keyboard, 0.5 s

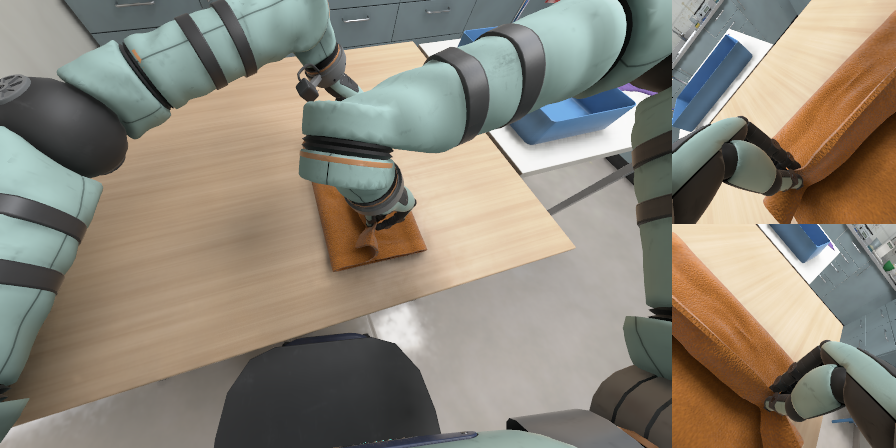R 76 329 167, -16 99 -4, 96 16 23, 0, tips 14 31 105, 18 42 106, 4 42 105. L 27 329 366, -15 99 -4, -96 -16 -24, 0, tips 12 -30 106, 18 -42 105, 3 -41 106. Base. Head -6 46. Camera 390, 3 90 44, 100 -3 0

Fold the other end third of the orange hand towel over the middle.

R> d17 f21 w4 j1 L> d18 f21 w4 j1
